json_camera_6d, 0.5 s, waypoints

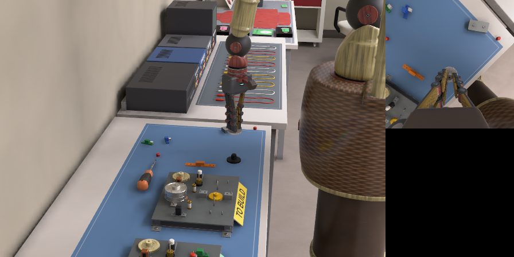R 143 -15 1863, 0 91 41, 82 -23 52, 14. Base. Camera 847, 0 -91 -41
{"arm": {"position": [0.143, -0.015, 1.863], "rotation": [-0.572, -0.342, 0.746, 0.820, -0.234, 0.522], "gripper": 0.014}, "base": [0.000, 0.000, 0.000]}

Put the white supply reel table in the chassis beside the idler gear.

{"arm": {"position": [0.099, 0.066, 1.673], "rotation": [-0.862, -0.205, 0.463, 0.506, -0.354, 0.786], "gripper": 0.008}, "base": [0.000, 0.000, 0.000]}
